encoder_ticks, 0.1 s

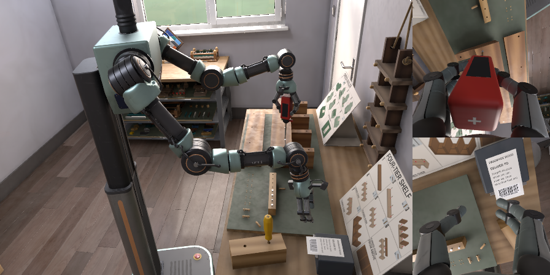R joints 25 7 65 0 -77 117, 604 -327 952, 23 -13 -97, -49 -87 0, 54, tips 0 -36 145, 12 35 146, -12 35 147. L joints 49 -10 57 -5 -104 -29, 646 136 1119, 2 -4 -100, -81 58 -4, 35, tips 0 25 144, 12 -28 146, -12 -27 147. Torso joints 932. Base. Camera 270 -1148 1784, 0 86 -51, 99 -6 -10
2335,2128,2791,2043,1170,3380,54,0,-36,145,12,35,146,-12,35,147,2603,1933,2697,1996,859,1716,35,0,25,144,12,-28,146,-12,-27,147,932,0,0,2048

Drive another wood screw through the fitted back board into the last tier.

2335,2128,2791,2043,1171,3380,54,0,-36,145,12,34,146,-12,35,147,2602,1933,2697,1995,862,1716,20,0,-7,130,12,2,135,-12,0,137,931,0,0,2048
